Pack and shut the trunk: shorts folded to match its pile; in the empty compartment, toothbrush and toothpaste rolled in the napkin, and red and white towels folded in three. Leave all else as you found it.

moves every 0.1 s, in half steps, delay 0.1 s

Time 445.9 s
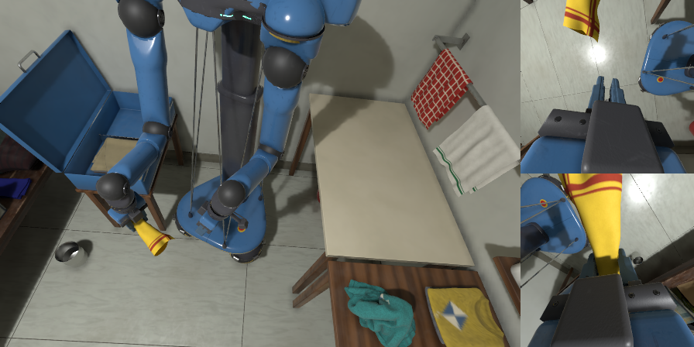C554 R419711342500600500441500419038e426676418 L473703335459591492540526588014e530680407

B500500498
hold
B500500498
B500499496
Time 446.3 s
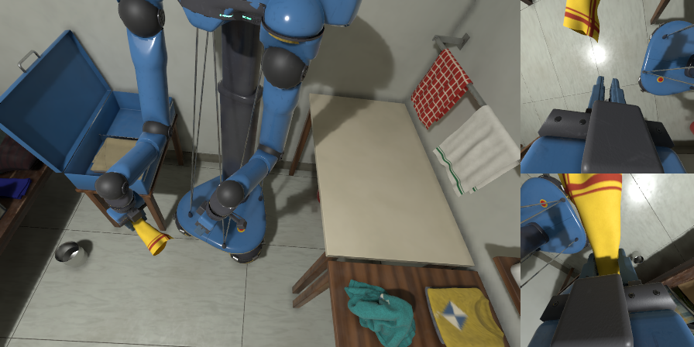C554 R419711343500600500440500420038e426676419 L473703335459591492541526587014e529680406

B499499494
B499499493
B499499491
B500499490
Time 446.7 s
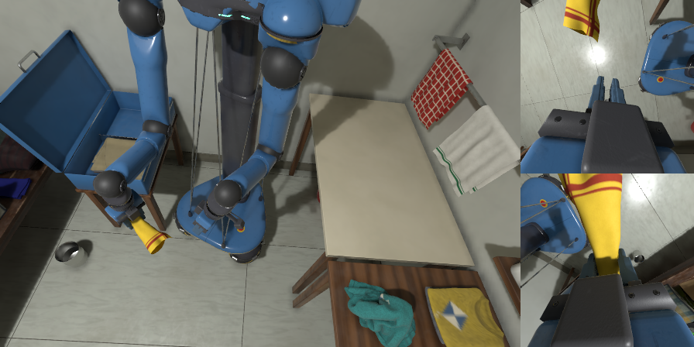C554 R416711345500600500439500421038e425676421 L470703336459591493543526587014e528680406

B500499488
B499499487
B499499486
B499498485
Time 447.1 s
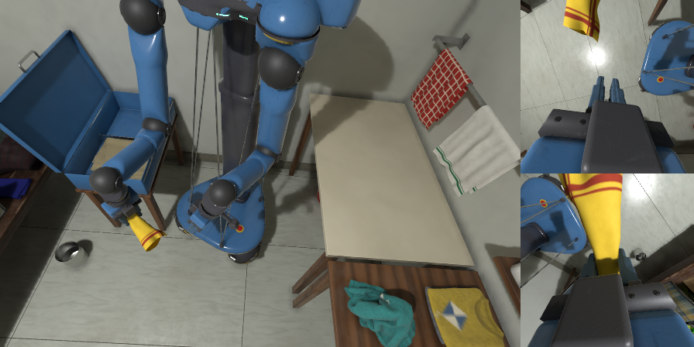C554 R413711347500600500436500423038e424676423 L466703337459591495546526585014e527680405

B499498484
B499498484
B499498483
B499498483
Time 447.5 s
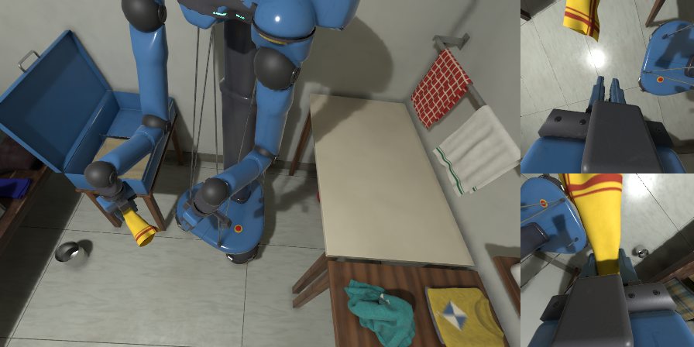C554 R407711352500600500432500427038e423676428 L460703339458591497550526582014e524680403

B499499483
B499499483
B499498484
B499498485
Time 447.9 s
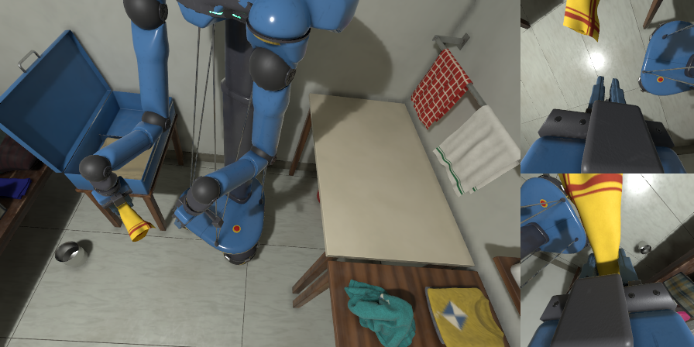C554 R402711357500600500428500431038e422676432 L454703341458591499555526580014e522680402

B499499485
B499499486
B499498487
B499499489
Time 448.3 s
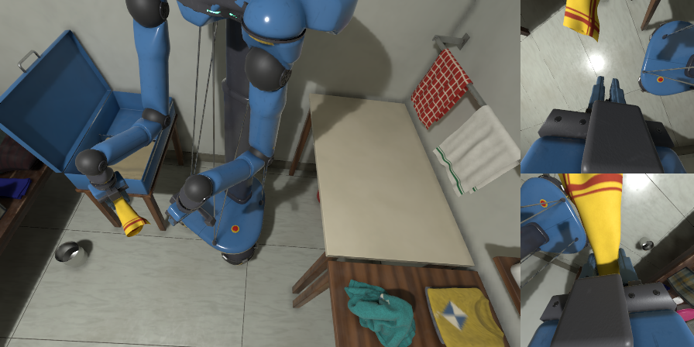C554 R398711362500600500425500434038e421676435 L450703344458591501558526577014e520680401

B500499490
B500499491
B499499493
B499500495
